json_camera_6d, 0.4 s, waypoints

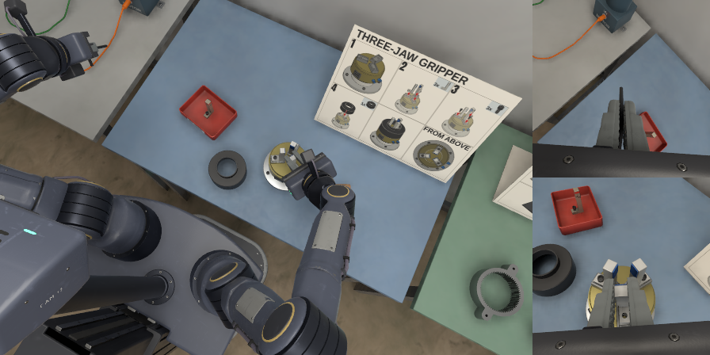R 65 -48 921, -34 -48 81, 84 -54 4, 13. L -371 -269 778, 9 -41 91, 95 -24 -21, 4. Base. Camera 1915, 0 -26 -96
{"right": {"position": [0.065, -0.048, 0.921], "rotation": [-0.420, -0.695, -0.584, 0.841, -0.540, 0.037], "gripper": 0.013}, "left": {"position": [-0.371, -0.269, 0.778], "rotation": [-0.306, -0.878, -0.368, 0.947, -0.242, -0.209], "gripper": 0.004}, "base": [0.000, 0.000, 0.000]}

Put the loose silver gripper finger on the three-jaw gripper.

{"right": {"position": [0.065, -0.046, 0.922], "rotation": [-0.401, -0.719, -0.567, 0.843, -0.532, 0.078], "gripper": 0.000}, "left": {"position": [-0.372, -0.269, 0.779], "rotation": [-0.306, -0.878, -0.368, 0.948, -0.242, -0.209], "gripper": 0.000}, "base": [0.000, 0.000, 0.000]}
